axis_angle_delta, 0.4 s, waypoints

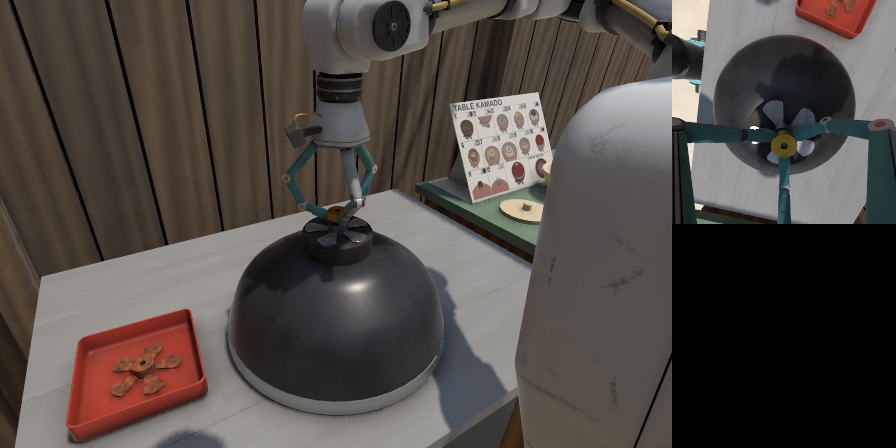R 463 -69 188, 0 0 -100, 96 -29 0, 25, tips 0 -19 166, 17 9 166, -16 10 166. Base. Camera 36 222 487, 73 -49 -49, -55 -83 1

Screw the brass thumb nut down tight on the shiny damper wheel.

position: 0.0 0.0 0.0; rotation: 0.00 0.00 -1.00 50.3; gripper: 1.0; thumb: 0.0 0.3 -0.1; index: -0.5 -0.2 -0.2; middle: 0.4 -0.3 -0.2
base: 0.0 0.0 0.0
